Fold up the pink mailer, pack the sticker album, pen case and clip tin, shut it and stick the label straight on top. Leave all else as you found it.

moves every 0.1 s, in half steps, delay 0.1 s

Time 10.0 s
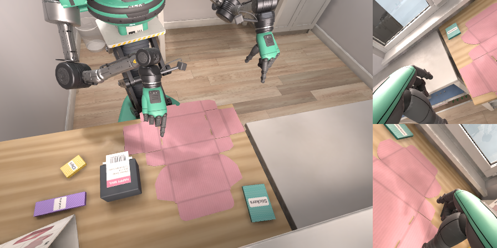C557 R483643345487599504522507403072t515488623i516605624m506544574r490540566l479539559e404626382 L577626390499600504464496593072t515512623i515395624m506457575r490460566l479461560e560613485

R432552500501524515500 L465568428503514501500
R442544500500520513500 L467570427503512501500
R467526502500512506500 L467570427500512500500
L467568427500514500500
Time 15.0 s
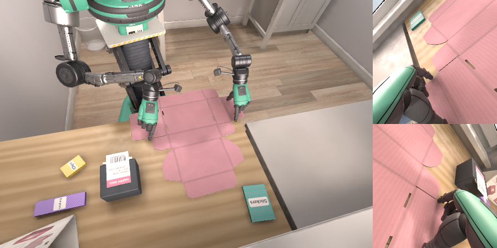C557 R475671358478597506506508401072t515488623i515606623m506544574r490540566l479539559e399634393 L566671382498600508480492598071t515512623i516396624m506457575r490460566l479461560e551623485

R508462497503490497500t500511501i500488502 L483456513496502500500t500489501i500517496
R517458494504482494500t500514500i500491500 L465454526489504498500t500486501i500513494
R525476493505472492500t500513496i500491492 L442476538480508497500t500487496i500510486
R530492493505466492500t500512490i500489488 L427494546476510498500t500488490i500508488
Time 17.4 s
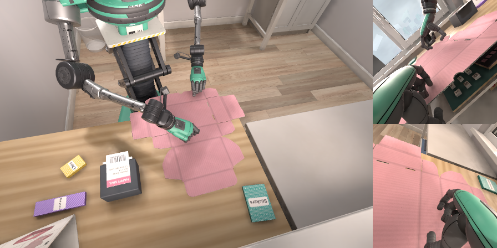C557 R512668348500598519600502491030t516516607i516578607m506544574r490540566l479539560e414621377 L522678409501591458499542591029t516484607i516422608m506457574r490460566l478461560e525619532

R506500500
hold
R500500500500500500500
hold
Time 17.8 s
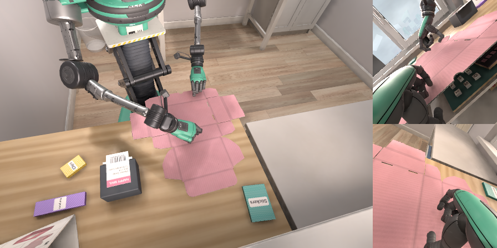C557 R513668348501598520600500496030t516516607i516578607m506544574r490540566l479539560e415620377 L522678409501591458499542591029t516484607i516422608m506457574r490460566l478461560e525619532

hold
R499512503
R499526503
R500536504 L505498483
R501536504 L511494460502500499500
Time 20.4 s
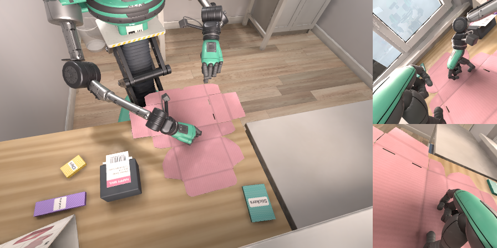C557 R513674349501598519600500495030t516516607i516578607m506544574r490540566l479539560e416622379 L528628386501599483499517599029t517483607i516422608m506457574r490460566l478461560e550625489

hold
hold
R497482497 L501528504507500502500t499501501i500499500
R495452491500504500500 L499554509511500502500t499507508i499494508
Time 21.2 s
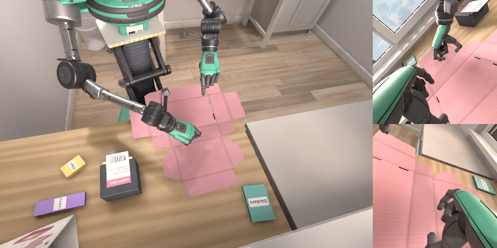C557 R510663341500598517598504478030t515515607i516578607m506544574r490540566l479539560e412619376 L528644389500600495500505600053t515499624i515406625m506457574r490460566l478461560e548626492

R483480453496534508500 L499566513515502501500t501509501i500492500
R485478452496534506500 L499564513513502500500t500504500
R485478452496534506500 L500560511508500499500t499502500
R483478453496534508500 L498554507506500500500
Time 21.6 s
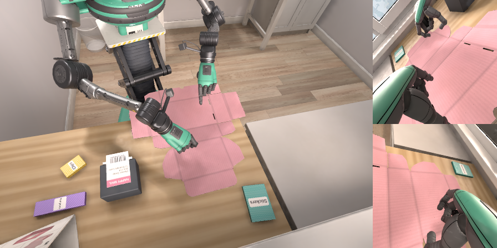C557 R507659331499599515589507454030t516516607i516578607m506544574r490540566l479539560e411617374 L528658392500600504501496600065t515508624i515399625m506457574r490460566l478461560e546627495

R483480453496534508500e501482487 L499548503
R482480451496534508500 L500546500
R482480451496534508500 L500540500
R483478453496534508500 L500534500
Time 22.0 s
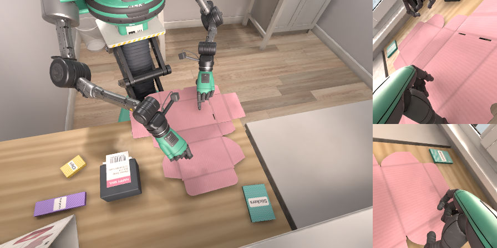C557 R503654320498599513574511433030t516516607i516578607m506544574r490540566l479539560e412614371 L527667393500600506501494600066t515509624i515400625m506457574r490460566l478461560e544628496

R483480455496534508500 L500530500
R485480454496534508500 L500526500
R485482459496530508500 L500516500
R488484466496524506500 Li501497499
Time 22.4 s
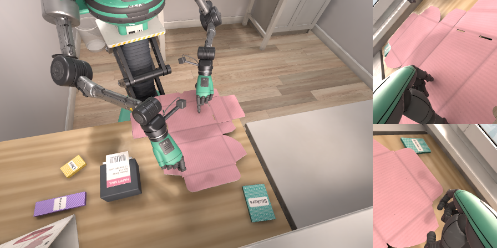C557 R500650311495599512555513417030t516516607i516578607m506544574r490540566l479539560e416610369 L527671392500600504501496600066t515509624i514400625m506457574r490460566l478461560e543628497

R494494479498514505500
L501512502
Li502496499
hold
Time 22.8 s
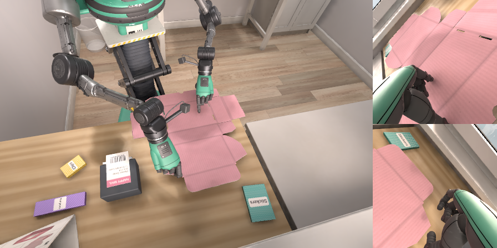C557 R499649308494599511549513414030t516516607i516578607m506544574r490540566l479539560e418609369 L527671392500600503501497600066t515509624i514400625m506457574r490460566l478461560e543628498

R501504497
R502528493504502500500 Li502496499
R502554489508502504500
R503568486511502507500
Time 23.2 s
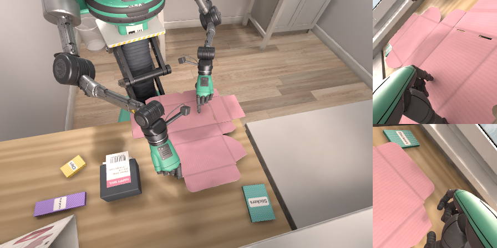C557 R499655308493599514548516414030t516516607i516578607m506544574r490540566l479539560e420609369 L527671393500600503501497600066t515509624i515398625m506457574r490460566l478461560e543628498

R504568488511502507500
R502566499508500505500
R497556514505500502500
R490512531499500498500
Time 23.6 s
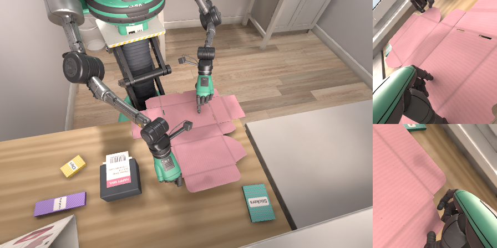C557 R499668308489597521547524415030t516516607i516578607m506544574r490540566l479539560e426609371 L527671393500600503501497600067t515509624i515397625m506457574r490460566l478461560e543628498

R489464545492500495500
R486430550486500492500e423526500
R487416556485500493500i500498500e429516498
R489414562486498492500
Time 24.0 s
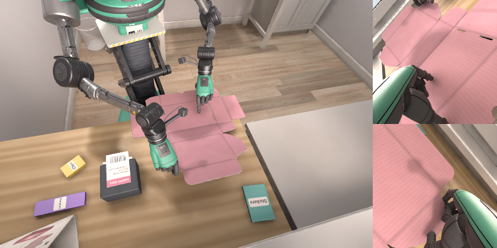C557 R496655317494599511547513413032t516516607i516581608m506544575r490540566l479539560e411614372 L527671392500600503501497600066t515509624i515398625m506457574r490460566l478461560e543628498

R487420569489496493500i500495499 Li502497499
R484426578490492495500m500499499
R482436583492488496500i501493498
R478448591497484497500i501492498
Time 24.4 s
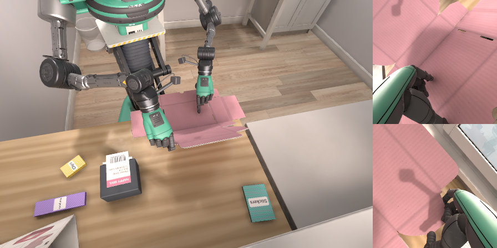C557 R492639331499600502551502414031t516516607i515582609m506543573r490540566l479539560e401616373 L527671392500600503501497600066t515509624i515399625m506457574r490460566l478461560e543628498

R476458596497478499500i501491497
R473470600500472500500i502490497e451500507 Li502496499
R471482602503470501500i501491497m500501502
R470496603503468501500
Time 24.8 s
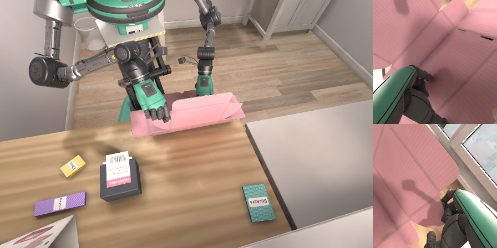C557 R486631351501600499565499424028t516516607i516576607m506543573r490540566l479539560e391617375 L527671393500600503501497600067t515509624i515398625m506457574r490460566l478461560e543628498

R469508601503468501500 Li502497499
R468520597503468501500i500499499m499501501
R470530592503470501500
R473536582501472502500i500501500 Li501498499
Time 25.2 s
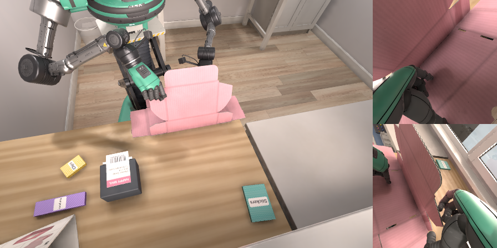C557 R479635372501600500580499440028t516516607i517574606m506544575r490540566l479539560e379618380 L527671392500600503501497600067t515509624i516397625m506457574r490460566l478461560e543628498

R479534565501478502500i500501501 Li501498499
R496506512503496501500i499502501m501500499 Li501498499
R516476456502514499500 Li501498499
R527464418502524499500i500502501
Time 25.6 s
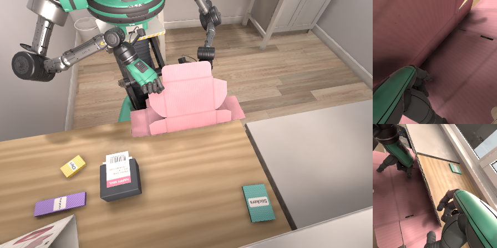C557 R478636376501600500583500444029t516516607i516576607m506544574r490540566l479539560e377618381 L527671392501600503501497600067t515509624i515398625m506457574r490460566l478461560e543628498

R532466403501530502500
R534478400501532502500i500502501 Li501498499
R535488398500532500500e552490474
R534502396499530498500 Li501497498
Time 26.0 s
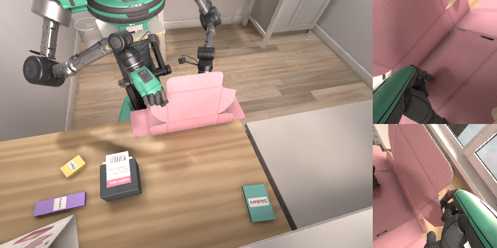C557 R484631355500600501568501427030t516516607i516578608m507544573r490540566l479539560e389617375 L527671392500600503501497600067t515509624i515398625m506457574r490460566l478461560e543628498

R534508396497530499500
R534504400498528501500m499500501 Li500496498
R530490408498524501500
R520460437 Li501495498
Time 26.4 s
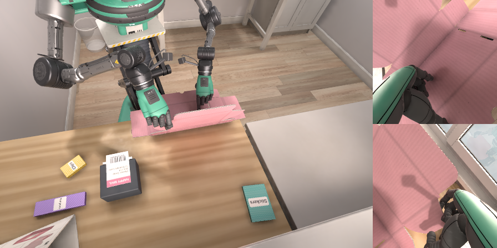C557 R491631335500600501553501415030t516516607i516578608m506544574r490540566l479539560e401615371 L527671392500600503501497600067t515509624i515398625m506457574r490460566l478461560e543628498

R508438469497502499500
R502452489m501500500 Li501494497
hold
R501500497 Li501494497
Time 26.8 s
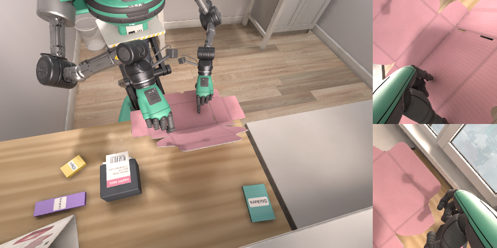C557 R492622331500600500552500415030t516516607i516578608m506544574r490540566l479539560e404611369 L527672393500600503501497600067t515509624i515397624m506457574r490460566l478461560e543628498

hold
Li501494497
Li501494497
Li501494497
R501502497 Li501494497
Li501494497
hold
Li501493497
hold
Rt500499501i500501502m500500501
Rt501496508i500506510m499500512r500499505l500500501 Li501493497
Rt502486515i501517516m498509532r499501524l501498514
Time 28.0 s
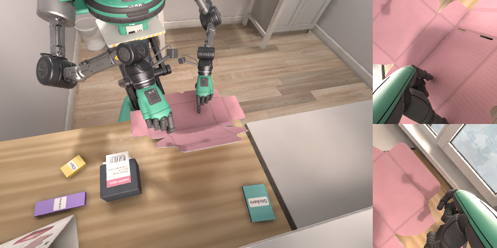C557 R492622331500600500552500415032t516515609i516580611m506543577r490540567l479539560e404611369 L527672393500600503501497600068t515509624i515396624m506457574r490460566l478461560e543628498

Rt498478515i503522514m498537547r497527550l499510538
Rt498477508i504517507m498560538r498558550l494542547 Li501493497
Rt499486502i504507501m499554519r499559531l492562530
Rt500494500i503504499m500527503r500544507l494552507
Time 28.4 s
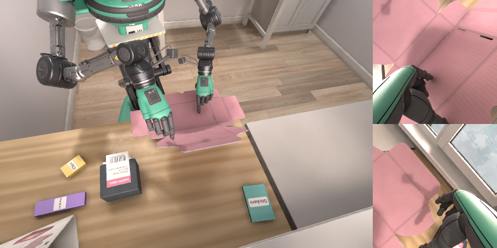C557 R492622331500600500552500415094t515491624i520603625m504596626r488587624l474574610e404611369 L527672393500600503501497600068t515509624i515396624m506457574r490460566l478461560e543628498

Rt500497499m500511499r500517498l499527494
Rr500509498l501510496
Rt500503501i500498501m500498500r500501499l500495502 Lt500497501i501495498
Rt500509501i500491501m500490500r500494500l500482505 L503494501506502500500t500492501i500505501
